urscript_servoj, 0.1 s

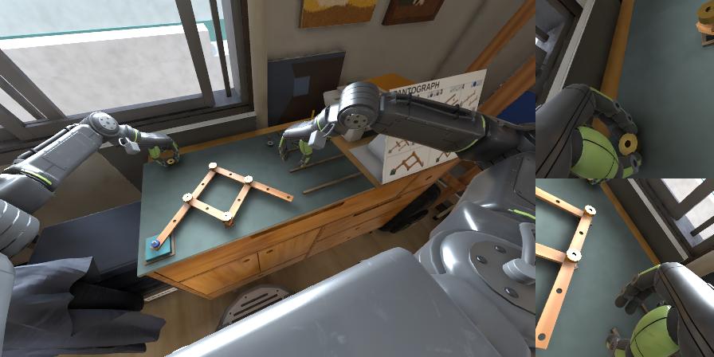R joints 81 75 -72 131 76 -65 30, 407 -233 135, 0 0 -100, 88 47 1, 32, tips 15 23 124, 23 70 126, 6 70 125, -10 40 66, -22 39 59. L joints 82 23 -87 45 111 -56 -47, 657 136 29, 0 0 -100, -51 86 -1, 19, tips 15 -28 124, 24 -61 126, 6 -63 125, -10 -40 62, -21 -39 56. Torso joints 359. Base. Head -21 51. Camera 94 -29 502, 58 -23 -78, -36 -93 0
servoj([1.4140, 1.3171, -1.2651, 2.2834, 1.3296, -1.1356, 0.5211]) # right
rq_move(171) # right
set_thumb([0.015, 0.023, 0.124]) # right
set_index([0.023, 0.070, 0.126]) # right
set_middle([0.006, 0.070, 0.125]) # right
set_ring([-0.010, 0.040, 0.066]) # right
set_little([-0.022, 0.039, 0.059]) # right
servoj([1.4261, 0.4035, -1.5180, 0.7847, 1.9400, -0.9792, -0.8183]) # left
rq_move(205) # left
set_thumb([0.015, -0.028, 0.124]) # left
set_index([0.024, -0.061, 0.126]) # left
set_middle([0.006, -0.063, 0.125]) # left
set_ring([-0.010, -0.040, 0.062]) # left
set_little([-0.021, -0.039, 0.056]) # left
set_torso([0.359])
set_base([0.000, 0.000, 0.0000])
set_head([-0.3724, 0.8902])

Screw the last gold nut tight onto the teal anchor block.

rq_move(170) # right
set_index([0.023, 0.071, 0.125]) # right
set_middle([0.007, 0.070, 0.125]) # right
set_little([-0.021, 0.039, 0.059]) # right
servoj([1.4277, 0.4077, -1.5189, 0.7936, 1.9380, -0.9785, -0.8125]) # left
rq_move(243) # left
set_thumb([0.016, -0.039, 0.121]) # left
set_index([0.023, -0.054, 0.124]) # left
set_middle([0.006, -0.058, 0.124]) # left
set_ring([-0.010, -0.040, 0.059]) # left
set_little([-0.021, -0.039, 0.054]) # left
set_base([0.000, 0.000, -0.0001])
set_head([-0.3704, 0.8906])
